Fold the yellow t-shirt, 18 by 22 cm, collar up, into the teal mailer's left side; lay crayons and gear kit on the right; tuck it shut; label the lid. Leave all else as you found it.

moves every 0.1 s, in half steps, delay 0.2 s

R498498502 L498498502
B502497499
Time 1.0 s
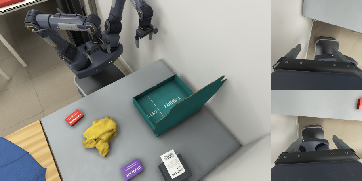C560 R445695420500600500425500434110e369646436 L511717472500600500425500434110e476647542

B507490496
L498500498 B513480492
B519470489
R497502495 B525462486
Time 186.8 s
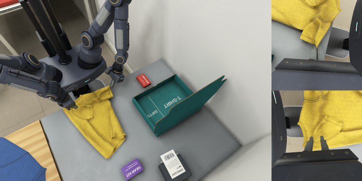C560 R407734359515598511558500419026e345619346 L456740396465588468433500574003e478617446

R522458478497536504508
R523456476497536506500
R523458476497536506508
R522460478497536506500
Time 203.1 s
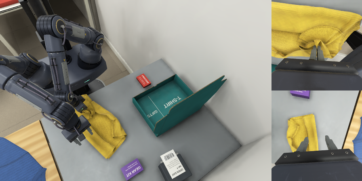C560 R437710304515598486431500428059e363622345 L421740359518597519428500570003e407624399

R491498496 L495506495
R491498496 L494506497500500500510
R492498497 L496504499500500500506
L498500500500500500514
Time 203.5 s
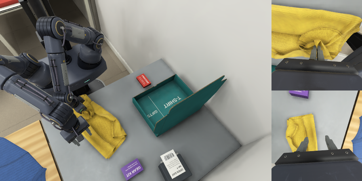C560 R435710303515598486431500428059e362622345 L420741358518597519428500570003e407625398

R496498501 L498498500
L498498500498500500519
R496498499
L498496500500500500505
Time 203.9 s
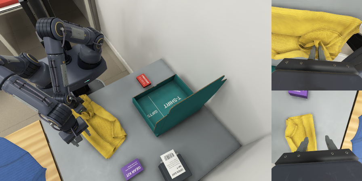C560 R434710302515598486431500428059e362622345 L419742357518597519428500570016e407625397

R496500499 L495490495498500502500
R496500499 L490484490495500505500
R494498499 L486482487495500505500
R494498501 L490480490495498505500
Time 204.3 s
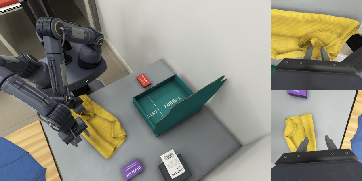C560 R433710302515598486431500428059e361622345 L418740356517597517428500570028e407625398

R492498501500494500500 L503472494493492507500e511482516
R487498502500488500500 L518464499491488506503
R484498501500484500500 L526462503491486506500
R482498501500484500500 L528462505490484508500
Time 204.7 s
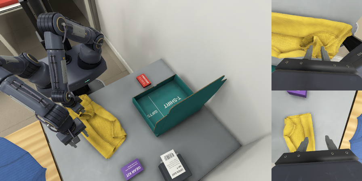C560 R431710301515598486433500426059e360622345 L417735354512598513426500567028e409622400

R484498501500484500500 L528462505490484508500
R483498503500484500503 L530464503491484506495
R476498508500482500500 L537478498493476505500
R469500515500478500500 L543492496496468501500
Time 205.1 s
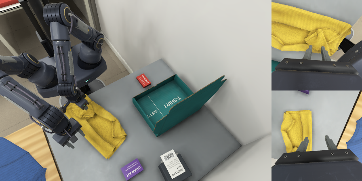C560 R428710301517598488443500418059e356621344 L423727354505600507418500558031e415616407

R466500518500476500500 L550500495498464500500
R466498520500476500500 L552500495498462500495
R466498518500478500500 L550500495496462499500
R466498518500478500503 L550500495496464499495
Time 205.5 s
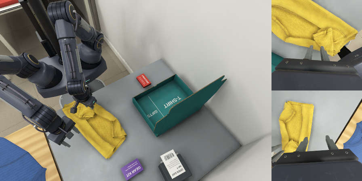C560 R421710304519598491457500410062e350620345 L433725353502600505407500537021e420614408

R466498520500476500500 L550502495498464502500
R466498520500476500500 L552502495498462502495e509508485
R466500518500476500500 L550500495496464499500e506508487
R466498520500476500503 L550500495496464499497
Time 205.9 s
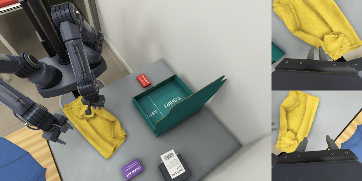C560 R414710308520598494473500404065e342618347 L444726351501600504400500509011e424615406

R466498520500478500500 L550500495498464500500
R468498521500478500500 L550500495498464500497
R466498518500476500500 L548500494496464499500
R469498517500478500500 L545500496496468499500
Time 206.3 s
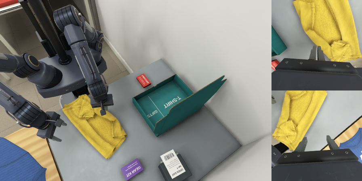C560 R406710311521598498491500400068e336617350 L455726350500600502402500481000e426617403

R479498513500486502500 L529500499498480500500
hold
R502500502500500500500
L500498502
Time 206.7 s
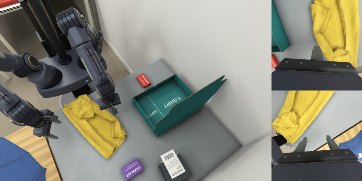C560 R401710314521598501504500400068e332616353 L463726349500600500407500462000e429619400

R500498502
R502500502500498500500 L502500502500502500508
R514510502500490498500e502514478 L504504503496514501500
R528522503503482496496 L506506503494526501511
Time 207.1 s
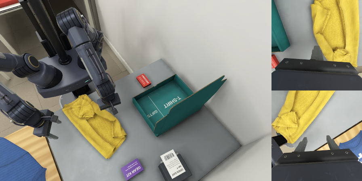C560 R401710314521598501504500400068e332616353 L463726349500600500407500463000e429618400

R534526504503480496500 L507508505491532503500
R535526506501478496493 L507508505491534503505
R535526506501478496500 L509508506492534501500
R534526504501478496497 L507508505492534501506
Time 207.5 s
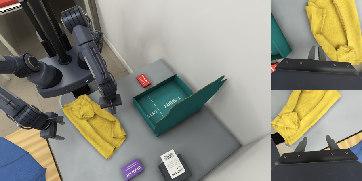C560 R407715314523597505517501401062e333619347 L464728349498600495402498481016e434617402

R534526504501478496500 L507508505491532503500e529498509
R533526506501478496497 L507506505491532503505
R534526504501478496500 L507506505492534501500
R534526504501478496500 L507508505492534501505
